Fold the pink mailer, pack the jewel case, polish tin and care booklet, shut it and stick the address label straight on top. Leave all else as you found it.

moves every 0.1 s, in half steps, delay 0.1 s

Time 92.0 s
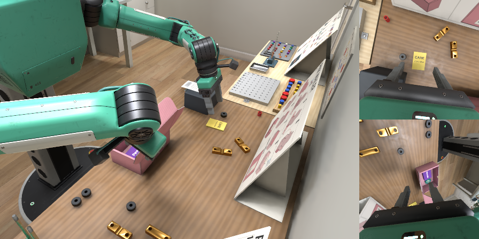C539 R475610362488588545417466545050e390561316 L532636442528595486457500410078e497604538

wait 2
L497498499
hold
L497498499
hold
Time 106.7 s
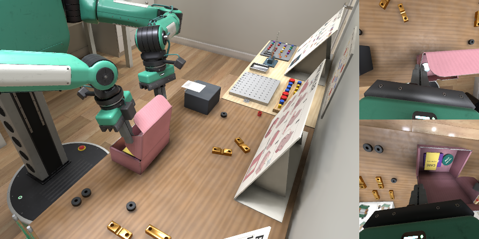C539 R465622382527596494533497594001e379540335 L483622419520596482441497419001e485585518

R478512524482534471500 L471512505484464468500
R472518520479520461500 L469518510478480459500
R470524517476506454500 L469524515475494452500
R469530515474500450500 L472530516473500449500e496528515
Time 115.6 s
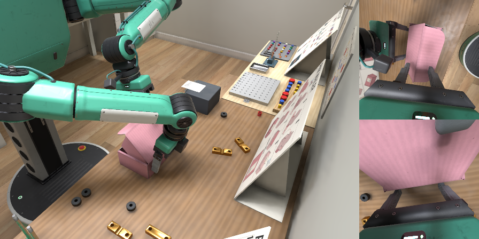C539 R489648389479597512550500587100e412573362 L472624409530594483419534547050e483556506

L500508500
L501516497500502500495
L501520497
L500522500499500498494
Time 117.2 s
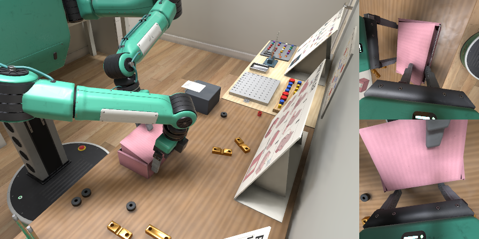C539 R489648389479597512550500587100e412573362 L471637410530594482419535547034e484564505

L491502504503500501529
L482504509
L478506510500500500500
L481506511
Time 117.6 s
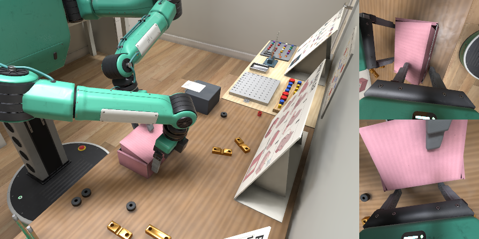C539 R489648389479597512550500587100e412573362 L469638411530594483419534548062e484564505

L486508509e500502500
L491514504e499506494
L494518501e501510497
L495520503
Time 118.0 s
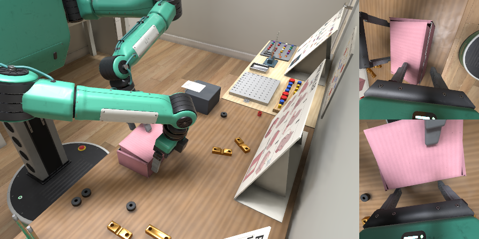C539 R489648389479597512550500587100e412573362 L466640412530594483419535547063e484564505

L495518503
L495514503
L495510503
hold
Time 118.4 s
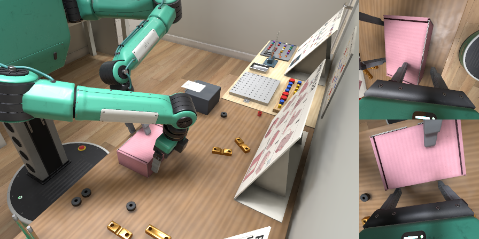C539 R489648389479597512550500587100e412573362 L466645413530594483419535547063e484567504

hold
R506476490495500489483 L502452519499502498493
R512450483488500479460 L509410542498502496490
R501432484486500476465 L525418575495504494500e505452598
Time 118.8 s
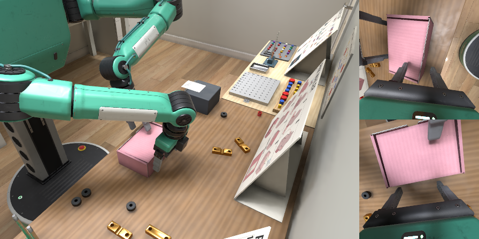C539 R490645387484598509550500587083e411571361 L467638416531593482420536548053e484565506

R490428489486500476460e468434462 L540450601493504490500e502472628
R481430485489500483463e466438466 L549466614492504488500e495488645
R475436485496500491500 L551470615492506488497e482496651
R481462489 L549476616492506488500e468506655
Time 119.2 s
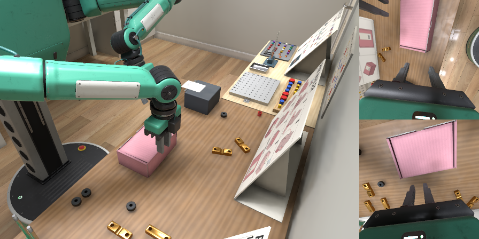C539 R487629384500600500550500587022e402554350 L477626441537589474425545548050e483557541

L545478616491506486497e454514658
L541484618488508484500e435524660
L536490620486510480496
R496498500 L530494621484510477500
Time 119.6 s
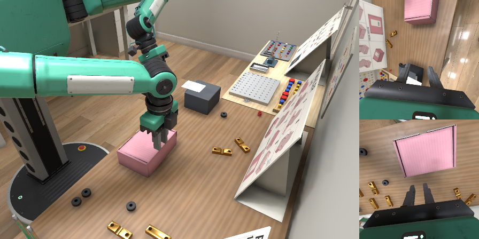C539 R487627383500600500550500587022e401554350 L486623467546581463435559548043e468563578

L527498620483510475500
L525498610484510477500
L520500597486508480500
L513500567491506486500
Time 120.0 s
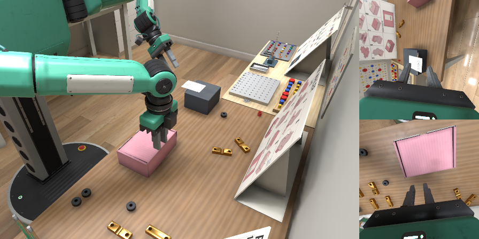C539 R486627384500600500550500587022e401554350 L491623488554568451448573545043e446571602

L507498537497504493497
L504498513
hold
L497498499
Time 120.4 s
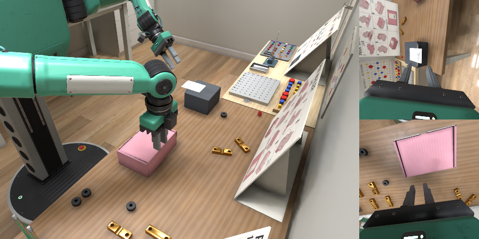C539 R486627383500600500550500587022e401554350 L493623496556564448453577544040e431575611

hold
hold
hold
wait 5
L510512493482506491496
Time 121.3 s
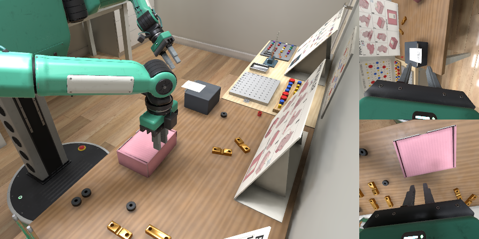C539 R486627383500600500550500587022e401554350 L493623496556564448453577544040e431575611

L521526488466512481500
L518530491466514481496
Re503504501 L507522492476510487500e498516501
R497498499 L504514494482506491500
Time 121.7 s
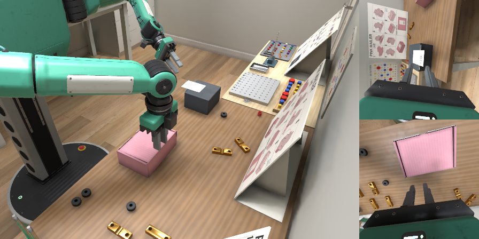C539 R486627383500600500550500587022e401554350 L497627494558547434464588531032e429575612

L505508493487506491500
L505512496488506493500
L505510496488504493500
L506510499489504492500
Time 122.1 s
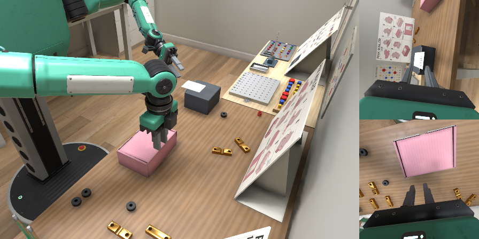C539 R486627383500600500550500587022e401554350 L499631492558534426471594521032e430579612

L505510497489506492496
L511516486488504488500
L521522470483504479500
L518520460482506477492e602474431
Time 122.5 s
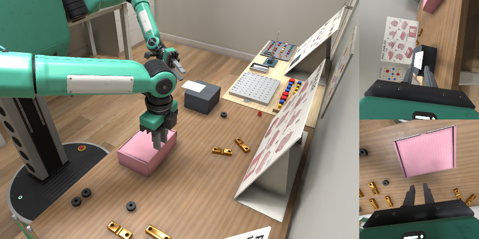C539 R486627384500600500550500587022e401554350 L502635491558522422480597513028e442573605

Re504506503 L511512468e561496452
L506502484496500497480e526502476
L500494496e512498488
Le506500495
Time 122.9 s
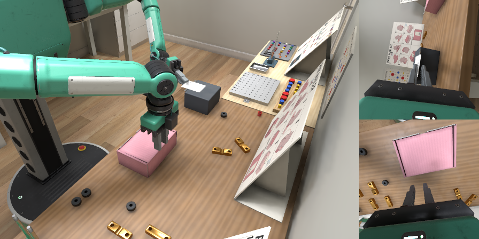C539 R486627384500600500550500587022e401554350 L505637485558512419488599506001e450573599

hold
hold
hold
L499498498504500503500
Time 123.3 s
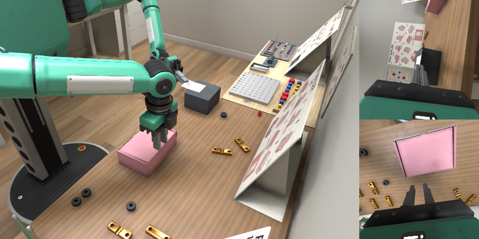C539 R486627383500600500550500587022e401554350 L505637485558511419489599505000e450573599

L503480496506500508500
L508464494509500514500e472502520
L512456492509500514500e475502517
L511456490508500512500e483500511
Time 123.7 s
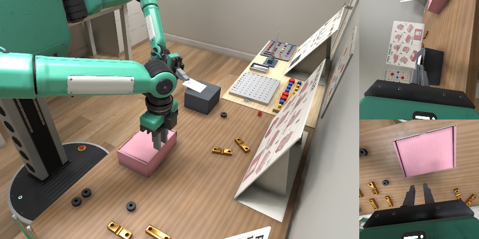C539 R486627383500600500550500587022e401554350 L506632484557518420482598510000e445573603

L511454490504500509500e494498505
L509454491e495498504
L506452495499500498500e495500504
L503458496497500495500e495502504
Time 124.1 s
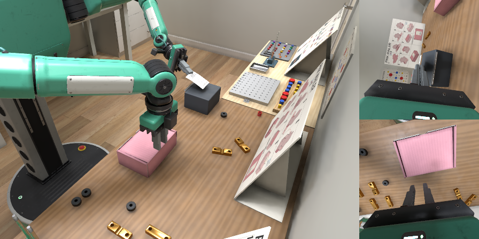C539 R486627383500600500550500587022e401554350 L509624483556524421477596512000e443573604

Re504496505 L499474498
Le504498498
hold
hold
